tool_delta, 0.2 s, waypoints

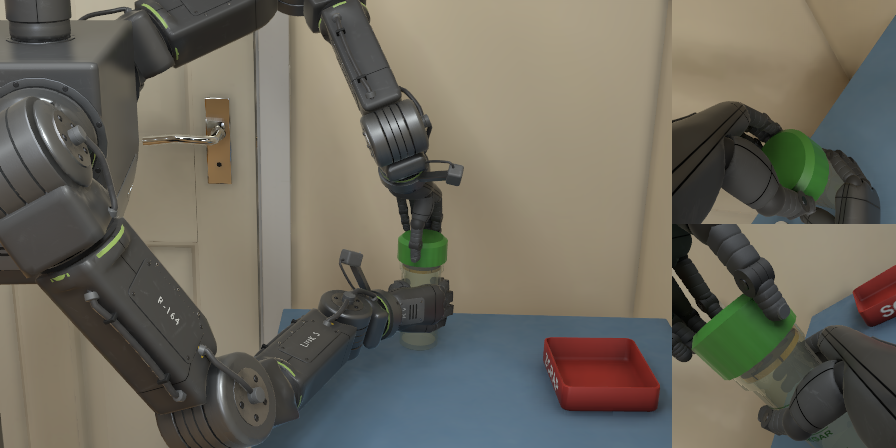R 125 569 1343, 11 16 98, 99 -1 -11, 24, tips 14 16 103, 18 55 104, 4 51 105, -10 58 101, -23 67 92. L 122 499 1316, 0 100 -1, -38 -1 -93, 60, tips 13 -6 105, 17 -78 106, 3 -78 105, -10 -74 103, -23 -75 92. Base. Camera 1466, 0 34 94, 100 -1 0

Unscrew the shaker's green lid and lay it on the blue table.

R496500500499499501485t499524494i499484496m500494497r500494498l500499500 L501497500502500509488t500500500i500499500m500499501r501500500 B500500500
